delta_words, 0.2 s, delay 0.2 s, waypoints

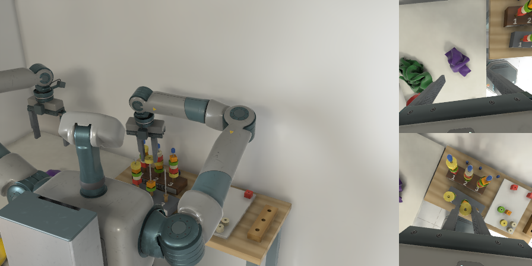R -177 887 1402, 3 99 17, 98 0 -19, 35. L -557 861 1491, 0 100 0, 92 0 -40, 128. Base. Camera 1090, 0 49 87, 100 -1 0

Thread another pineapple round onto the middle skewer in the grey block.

R down 67 close 1 L right 0 tipaway 0 B500500500
